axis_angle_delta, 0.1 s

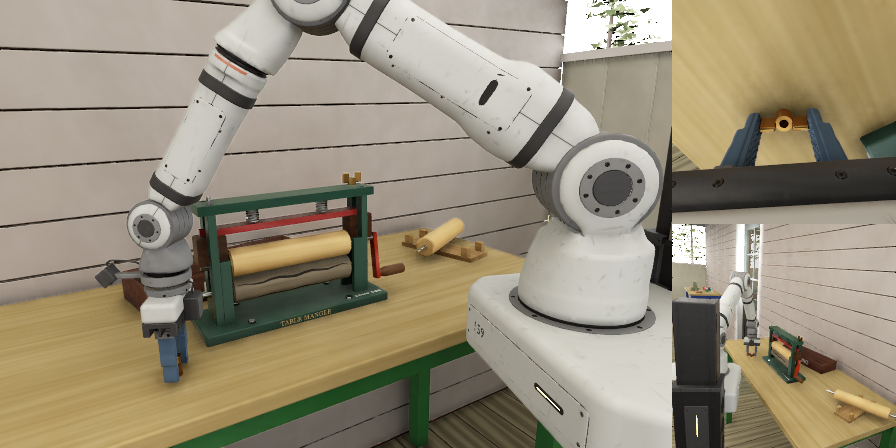R 595 -173 17, 1 0 -100, -9 -100 -1, 44. Base. Camera 449 494 390, -15 -96 -24, -99 16 -2

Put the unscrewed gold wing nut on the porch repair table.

position: -0.1 0.0 -0.2; gripper: 5.6
base: 0.0 0.0 0.0
